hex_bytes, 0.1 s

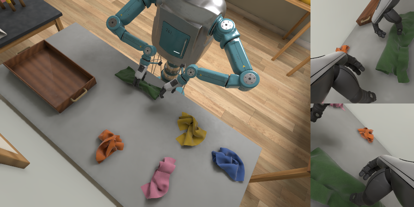R 9 934 663, -1 100 -1, -55 -2 -83, 49, tips 15 15 124, 21 78 125, 4 79 126. L 184 891 562, 0 100 0, 91 1 43, 60, tips 15 -9 125, 21 -85 126, 4 -84 126. Base. Camera 1792, 10 87 48, 99 -12 0

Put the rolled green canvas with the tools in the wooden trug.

7FE80281B8008008007D38008008008008008008008008008008008008008008005E7800800800800800800800800800800800800
